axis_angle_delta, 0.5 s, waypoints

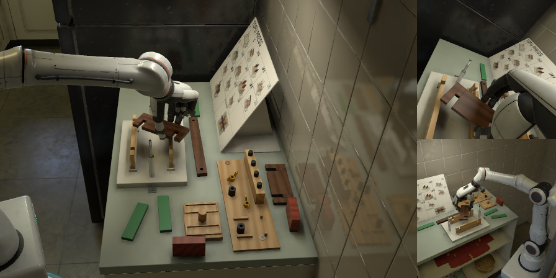R 603 65 125, -1 3 -100, 73 69 2, 55, tips 21 28 176, 34 105 178, 9 104 178, -15 61 79, -31 60 72. Base. Camera 239 -964 950, 34 70 -62, 91 -41 3

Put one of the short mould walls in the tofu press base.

position: -2.5 0.0 -0.1; rotation: -0.01 0.03 1.00 20.7; gripper: 4.0; thumb: 0.1 1.8 -0.3; index: -0.1 -0.9 -0.1; middle: 0.0 -0.7 -0.2; ring: 0.0 0.0 0.0; little: 0.1 0.0 0.0
base: 0.0 0.0 0.0
